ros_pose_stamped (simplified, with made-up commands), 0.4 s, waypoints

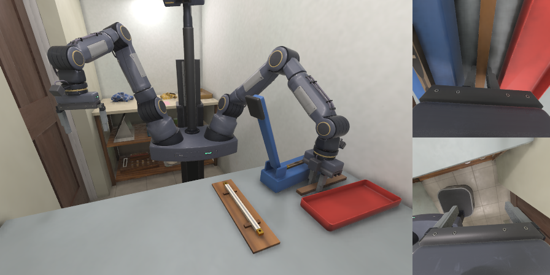R 330 -394 216, 0 0 -100, 0 -100 0, 110. L 525 388 15, 0 0 -100, 97 23 0, 22. Base. Camera 990 -86 445, -90 15 -41, 17 99 -1
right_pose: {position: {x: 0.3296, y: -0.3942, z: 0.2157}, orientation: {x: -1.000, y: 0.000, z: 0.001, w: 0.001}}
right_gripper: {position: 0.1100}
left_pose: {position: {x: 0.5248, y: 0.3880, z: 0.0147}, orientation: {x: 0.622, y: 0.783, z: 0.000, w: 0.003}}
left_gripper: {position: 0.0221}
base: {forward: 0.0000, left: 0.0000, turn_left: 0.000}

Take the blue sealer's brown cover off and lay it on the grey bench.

right_pose: {position: {x: 0.3296, y: -0.3947, z: 0.2153}, orientation: {x: -1.000, y: 0.000, z: 0.000, w: 0.001}}
left_pose: {position: {x: 0.5247, y: 0.3879, z: 0.0150}, orientation: {x: 0.622, y: 0.783, z: 0.000, w: 0.002}}
left_gripper: {position: 0.0371}
base: {forward: 0.0001, left: -0.0001, turn_left: -0.001}
